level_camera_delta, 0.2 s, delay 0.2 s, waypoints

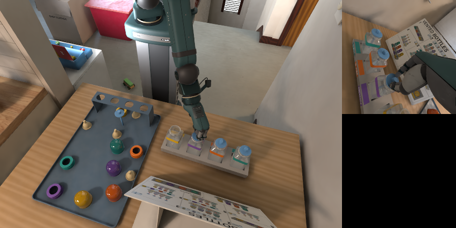R 112 667 407, 0 100 -3, 34 -3 -94, 9, tips 16 30 124, 16 63 125, 6 44 66. Base. Camera 812, 1 80 60, 100 -2 0

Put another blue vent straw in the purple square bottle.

R490480500500499501524t499482500i500515500m500501505 B500500500
